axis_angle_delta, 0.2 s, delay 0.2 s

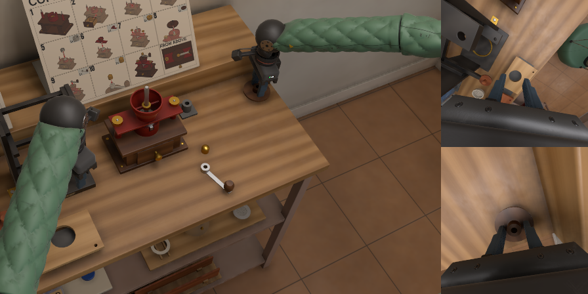R 917 -27 806, 0 0 -100, 100 -5 0, 38. L 658 564 982, 0 0 -100, -88 -47 0, 36. Camera -17 624 2065, 49 -30 -82, -36 -93 12

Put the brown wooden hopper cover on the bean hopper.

right position: 0.0 0.1 0.5; rotation: 0.92 -0.35 0.18 0.1; gripper: 1.8
left position: 0.0 0.0 0.0
